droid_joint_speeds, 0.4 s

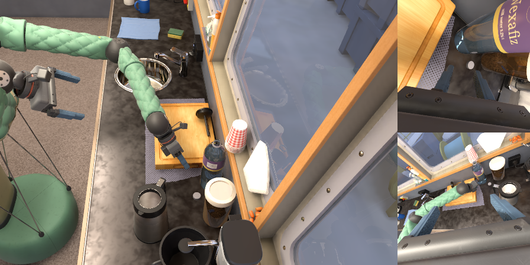R joints 59 76 -11 135 -89 85 55, 554 -373 554, 73 32 -60, 15 -94 -31, 110. L joints 79 6 -87 81 52 -62 -80, 884 -287 113, 50 -34 -80, 19 -85 49, 44. Torso joints 668. Camera 765 -1111 1199, 13 67 -73, 99 -12 7

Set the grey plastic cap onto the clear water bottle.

[0.01, -0.01, -0.01, 0.00, 0.00, 0.01, 0.01, 0.00, 0.15, -0.36, -0.40, -0.43, 0.04, 0.13, -1.23, 0.60, 0.000]
